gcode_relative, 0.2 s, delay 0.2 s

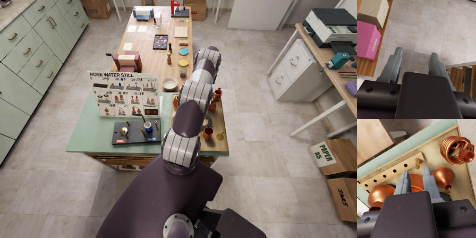R 214 -719 135, 3 -10 -99, -96 -27 0, 26. L 354 392 245, 58 40 -71, 58 -82 1, 52. Base. Head -55 60. Camera -21 -56 877, 28 -41 -86, -82 -57 0

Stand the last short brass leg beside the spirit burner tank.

T1 G91 G1 X-0.1 Y-0.1 Z-25.0
T2 G91 G1 X0.0 Y-0.4 Z0.2
